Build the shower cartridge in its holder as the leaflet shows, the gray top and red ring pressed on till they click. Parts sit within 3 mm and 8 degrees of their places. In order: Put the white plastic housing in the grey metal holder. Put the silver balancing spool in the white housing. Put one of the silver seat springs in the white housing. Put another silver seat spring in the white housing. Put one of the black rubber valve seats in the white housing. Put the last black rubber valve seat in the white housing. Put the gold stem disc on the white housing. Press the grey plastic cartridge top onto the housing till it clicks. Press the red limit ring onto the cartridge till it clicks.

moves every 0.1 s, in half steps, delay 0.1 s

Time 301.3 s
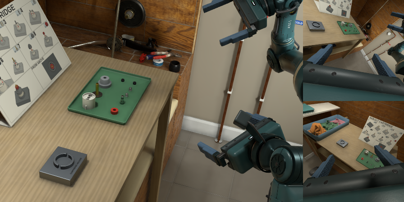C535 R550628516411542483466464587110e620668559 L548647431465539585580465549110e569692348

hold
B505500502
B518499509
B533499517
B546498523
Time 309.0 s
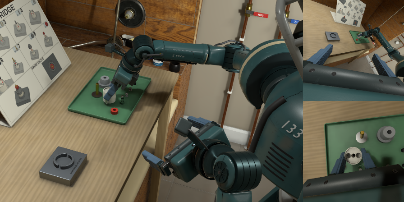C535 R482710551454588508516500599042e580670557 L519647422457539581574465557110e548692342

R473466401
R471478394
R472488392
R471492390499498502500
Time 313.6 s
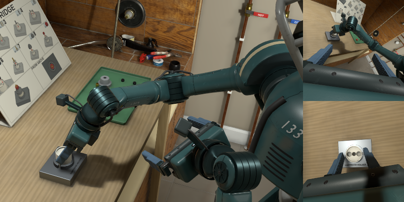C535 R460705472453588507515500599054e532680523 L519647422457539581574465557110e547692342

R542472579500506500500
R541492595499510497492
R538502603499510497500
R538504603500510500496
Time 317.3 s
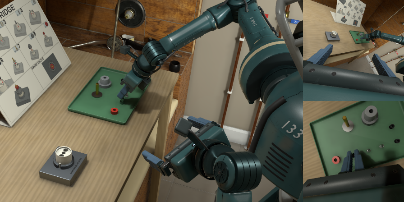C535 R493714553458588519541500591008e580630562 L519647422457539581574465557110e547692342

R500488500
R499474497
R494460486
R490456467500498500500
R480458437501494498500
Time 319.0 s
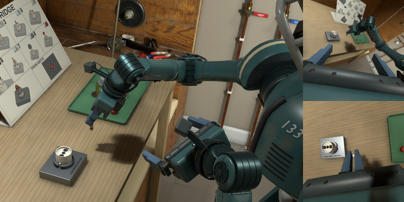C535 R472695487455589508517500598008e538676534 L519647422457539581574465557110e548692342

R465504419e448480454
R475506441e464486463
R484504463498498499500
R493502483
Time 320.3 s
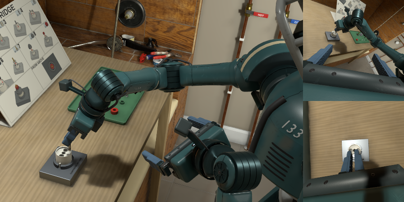C535 R459697471454589506514500599008e528673523 L519647422457539581574465557110e548692342

R489510501
R496512501
R500514500502500501500
R502518501
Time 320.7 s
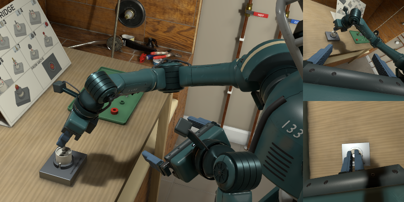C535 R457699472454589506514500599008e528673523 L519647422457539581574465557110e548692342

R500524500
R500524500
R500520500
hold
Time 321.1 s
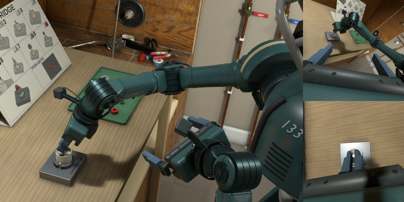C535 R457704472454589507514500599008e529675523 L519647422457539581574465557110e548692342

hold
hold
R500500500
R500500500500500500507
hold
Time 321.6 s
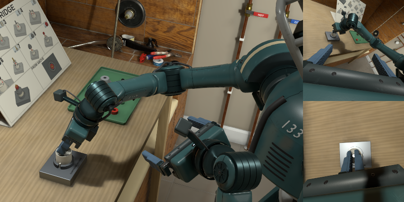C535 R457705472454589507514500599011e529675523 L519647422457539581574465557110e548692342

hold
hold
R501498503
R508486507
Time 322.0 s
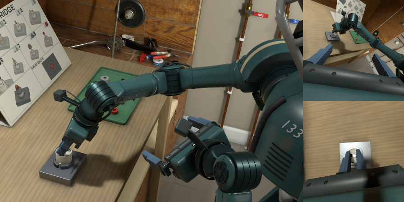C535 R457705472454589507514500599015e529675523 L519647422457539581574465557110e548692342

R515474518
R527476547500502500500
R536488577498506499504
R540500591498510499500
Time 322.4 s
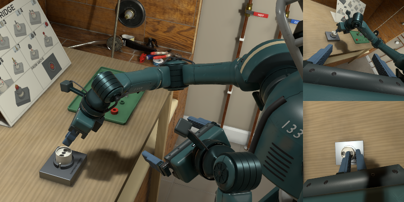C535 R463700481454589507516500599017e535673532 L519647422457539581575465557110e548692342

R539508595500512500504
R538510596500512500500
R538510598500512500503
R540510597501512498500
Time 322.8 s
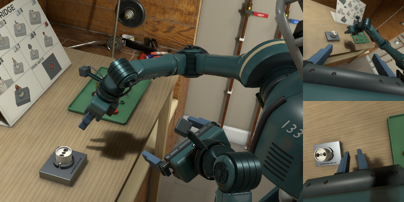C535 R471702502455588511525500597024e549669546 L519647422457539581575465557110e548692342

R538508596501512498500
R538508596500512500500
R539510599500512500505
R540510597500512500500
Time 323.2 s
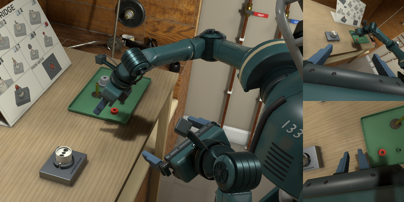C535 R480704523456588515533500594029e565658558 L519647422457539581575465557110e548692342

R538510596500512500500
R538508596500512500500
R540510597500512500500
R540514597500510500500
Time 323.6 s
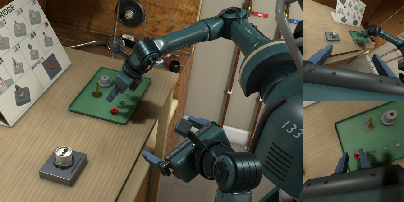C535 R488706543457588519541500591029e578640563 L519647422457539581574465557110e548692342

R537518594500510500503
R534522584
R528526568500504500500
R517526543
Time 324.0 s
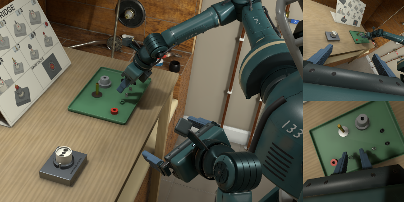C535 R495711561458588521546501589032e584627562 L519647422457539581574465557110e548692342

R510524522
R504516508
hold
hold
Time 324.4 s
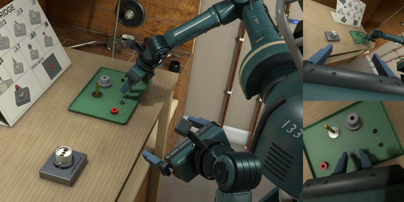C535 R496714564458588521546501589032e583627562 L519647422457539581574465557110e548692342

hold
R499508497501500498492
R499516497501500498487
R500518500
R500516500
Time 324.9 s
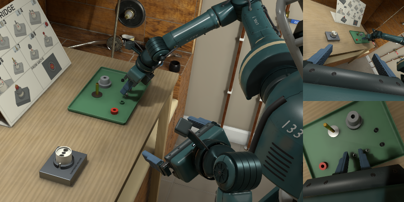C535 R496716564459589521546500589019e583629562 L519647422457539581574465557110e548692342

R500510500
R500506500
hold
hold
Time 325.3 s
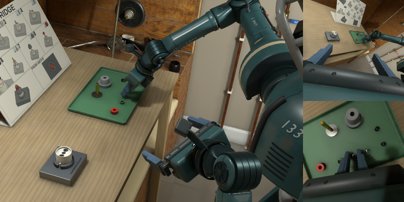C535 R496718564459589521546500589019e582630563 L519647422457539581574465557110e548692342

R500500500500500500489
hold
hold
hold
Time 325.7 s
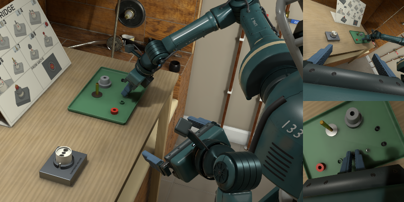C535 R496718564459589521546500589009e582631563 L519647422457539581574465557110e548692342

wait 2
R499482497
R497464489
R489450463501498503500
R478450432499496502500
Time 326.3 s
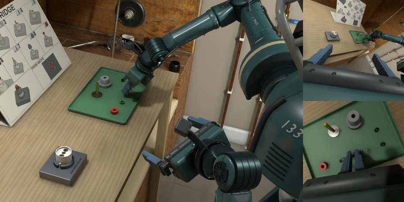C535 R496715563459589522546500589009e583629562 L519647422457539581574465557110e548692342

R471460415500494500500
R468474404500490500500
R467482401500488500500
R467486399500488500500
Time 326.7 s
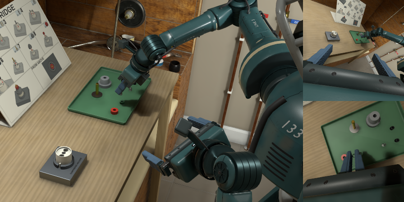C535 R490705543457588519541500591009e578639563 L519647422457539581574465557110e548692342

R467488399500488500500
R467490399500488500500
R467490399500488500500e431580465
R467490399500488500500
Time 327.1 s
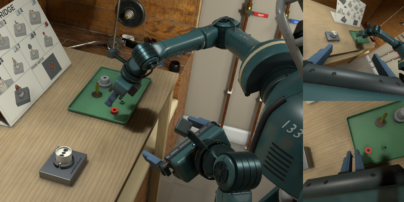C535 R483703522456588515533500595009e565659557 L519647422457539581574465557110e548692342

R467488399500488500500
R469490400500486500500
R467490399500486500500
R467492401500488500500
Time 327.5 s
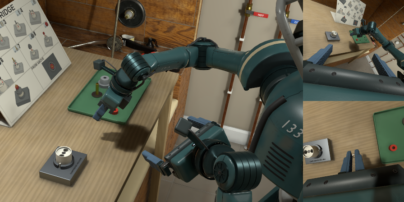C535 R476700500455588511523500597009e549671545 L519647422457539581574465557110e548692342

R465496400500488500500
R464498402500490500500
R465502413500492500500
R469504427
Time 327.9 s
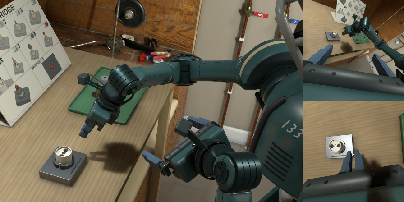C535 R468700479454589508516500599009e535675530 L519647422457539581574465557110e548692342

R477504448
R485504468
R492502485
hold
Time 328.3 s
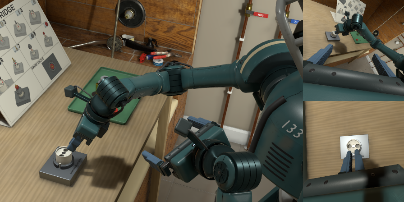C535 R464700470454589507515500599009e530676523 L519647422457539581574465557110e548692342

hold
hold
hold
R487502500
R475502498
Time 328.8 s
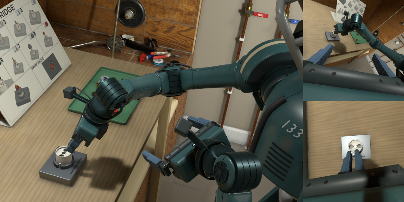C535 R464701469454589507515500599009e530676522 L519647422457539581574465557110e548692342

R469502498
R469502498
R479504500
R489508501
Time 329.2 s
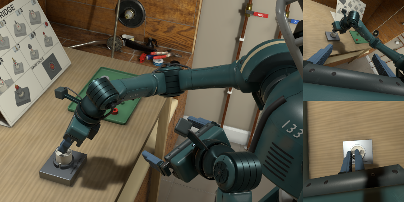C535 R457701469454589507515500599009e528675520 L519647422457539581574465557110e548692342

R496512501
R500512500
R500512500
R500512500
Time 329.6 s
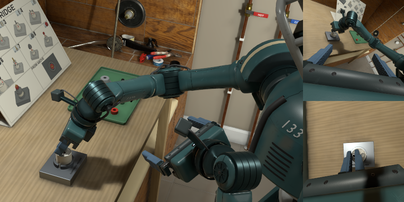C535 R456704469454589507515500599009e528676520 L519647422457539581574465557110e548692342

hold
hold
hold
R500502500500500500510
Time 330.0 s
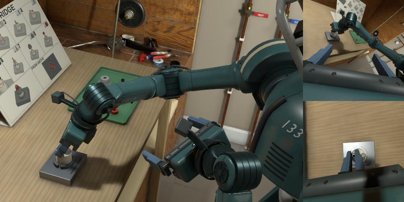C535 R456705469454589507515500599009e528676520 L519647422457539581574465557110e548692342

hold
hold
hold
R501500503
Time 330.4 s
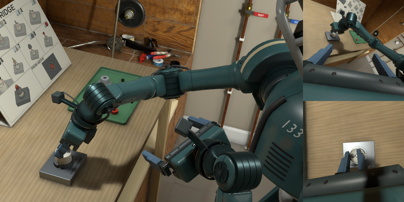C535 R456705469454589507515500599019e528676520 L519647422457539581574465557110e548692342

R508488507
R515476518
R527476547500502500500
R536486577500506500503
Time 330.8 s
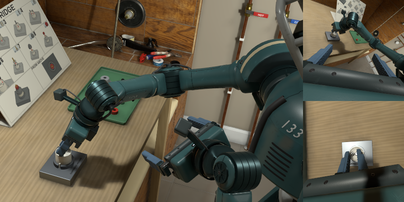C535 R459701471454588507515500599019e531675525 L519647422457539581574465557110e548692342

R539498595500508500500
R538504598500510500500
R539508599500512500500
R538508598500512500503
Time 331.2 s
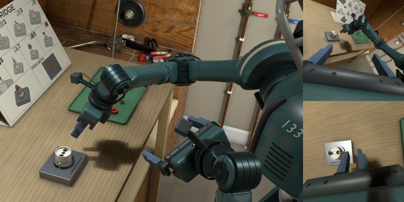C535 R467701492454588510521500598022e543672541 L519647422457539581575465557110e548692342

R538510598500512500500
R538510598500512500500
R539508599500512500500
R539508599500512500504
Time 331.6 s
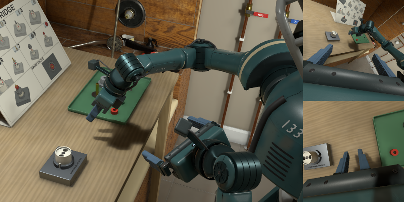C535 R474703510455588513529500596025e555667551 L519647422457539581575465557110e548692342

R538508598501512498500
R538508598501512498500
R538508598500512500500
R539508601500512500503
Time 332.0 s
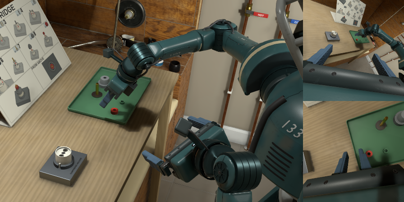C535 R484705534457588518538500593029e574647562 L519647422457539581574465557110e548692342

R539508599500512500500
R539508599500512500500
R539512599500512500500
R538516596500510500500
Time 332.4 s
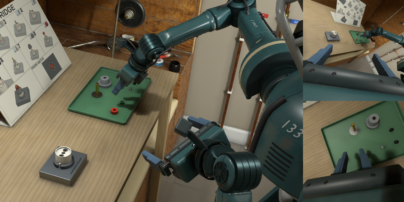C535 R492706555458588522546500589032e583628562 L519647422457539581574465557110e548692342

R534522584500506500500e518470495
R528526570500504500500
R519526544
R512524523
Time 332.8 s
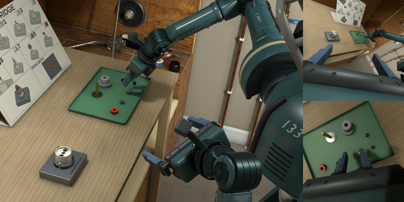C535 R499711572459588523550501587032e585624562 L519647422457539581574465557110e548692342

R504516508
hold
hold
hold
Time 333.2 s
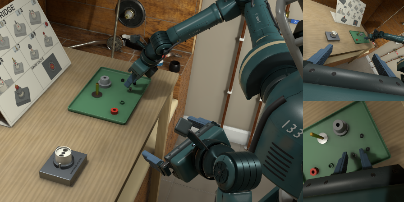C535 R500714574459588523550500587032e585624562 L519647422457539581574465557110e548692342

R498508499500500500492
R498516499500500500487
R498518499
R500516500
R500510500
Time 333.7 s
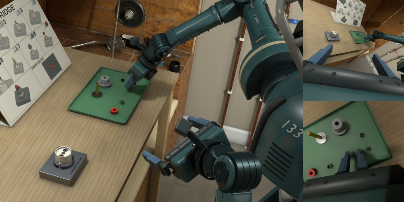C535 R499716573459588523550500586019e584626562 L519647422457539581574465557110e548692342

R500506500
hold
hold
R500500500500500500489
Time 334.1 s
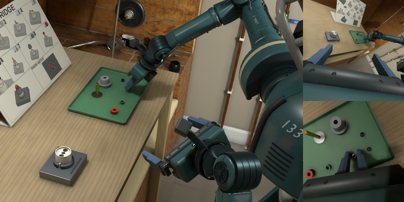C535 R499718574459588523550500586019e584627562 L519647422457539581574465557110e548692342

hold
hold
hold
hold
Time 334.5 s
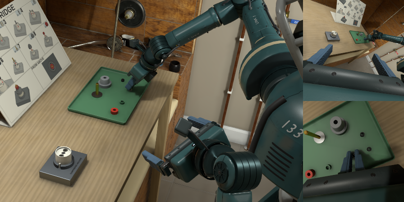C535 R499718574459588523550500586009e584627562 L519647422457539581574465557110e548692342

hold
R499480496
R496460486
R487450456500498500500
R476452425500496500500
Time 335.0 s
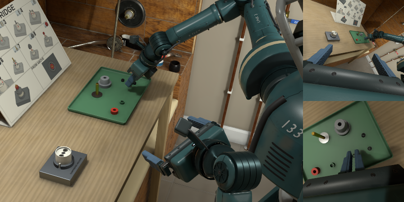C535 R498711569459588523550500587009e585624562 L519647422457539581574465557110e548692342

R469462408500492500500
R466474398500488500500
R466484397500488500500
R465488394500486500500
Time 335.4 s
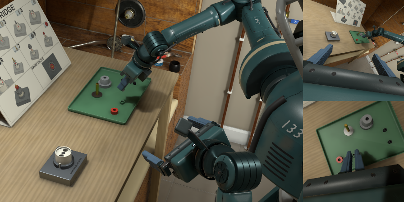C535 R491705548458588520543500590009e581633563 L519647422457539581574465557110e548692342

R465490394500486500500
R466490392500486500500
R467490395500486500500
R466490392500486500500
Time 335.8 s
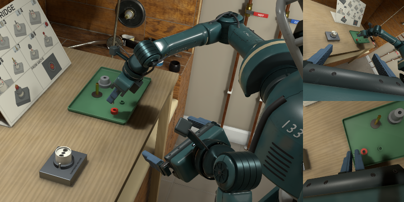C535 R484702525456588516533500594009e570654560 L519647422457539581574465557110e548692342

R465488394500486500500
R467490395500486500500
R467490395500486500500
R465492394500486500500
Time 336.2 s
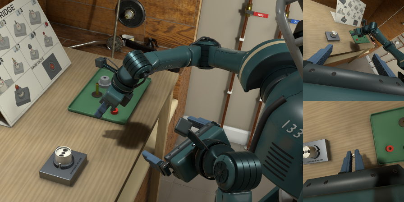C535 R478700506454588512525500597009e557667552 L519647422457539581574465557110e548692342

R463494393500486500500
R464498398500488500500
R465502407500492500500
R467506420
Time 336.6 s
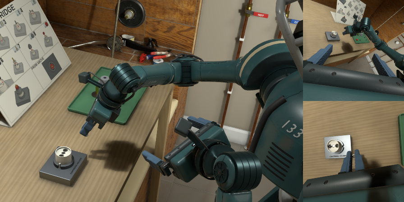C535 R469700481454588507515500599009e537676532 L519647422457539581574465557110e548692342

R474506443500498500500
R482504465
R491502482
hold
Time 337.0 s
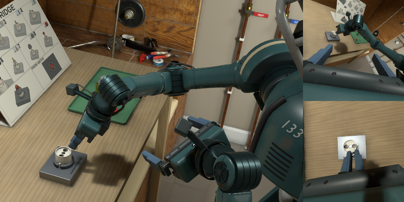C535 R465701472454589507514499599009e532677525 L519647422457539581574465557110e548692342

hold
R501500503
hold
hold
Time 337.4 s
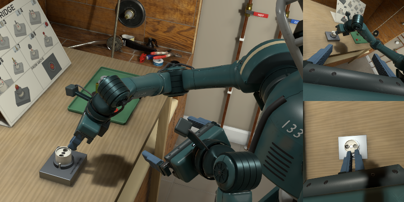C535 R465701472454588507514500599009e532677525 L519647422457539581574465557110e548692342

hold
R502500501
hold
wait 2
R488500505
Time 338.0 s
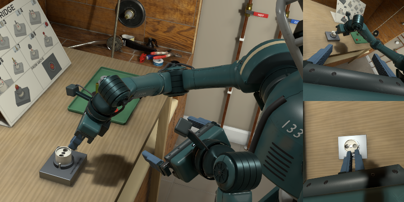C535 R465701472454588507514500599009e532677525 L519647422457539581574465557110e548692342

R476502509
R471502512
R473502512
R480504508
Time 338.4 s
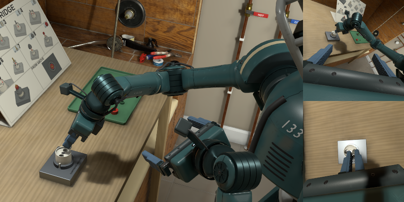C535 R459701474454589507514500599009e531676524 L519647422457539581574465557110e548692342

R491508503
R497512501
R500512500
R500510500
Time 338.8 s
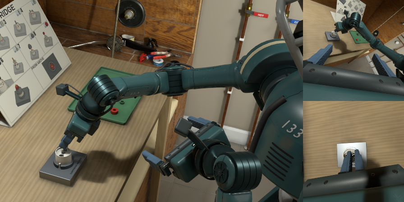C535 R458703475454588507514500599009e531676524 L519647422457539581574465557110e548692342

R500510500
hold
hold
hold
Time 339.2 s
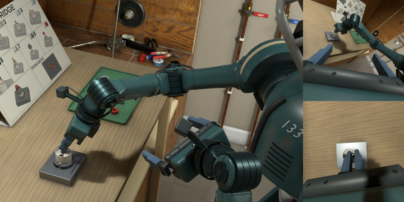C535 R458704475454588507514500599009e532677524 L519647422457539581574465557110e548692342

R498500499
R498500499500500500510
hold
hold
hold
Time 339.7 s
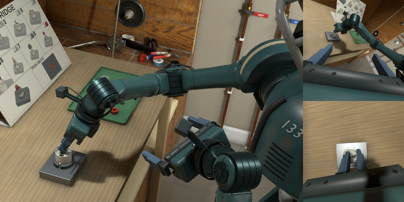C535 R458704475454588507514500599019e531677524 L519647422457539581574465557110e548692342

R500498500
R507486511
R515476526
R524480556500504500500
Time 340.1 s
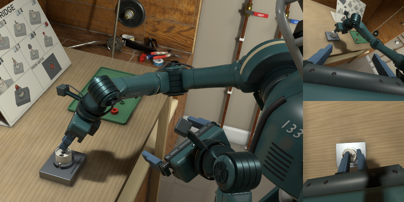C535 R459702477454588507514500599019e532676526 L519647422457539581574465557110e548692342

R529490585500508500503
R533500601498510499500
R531506605498512499500
R531510607500512500500
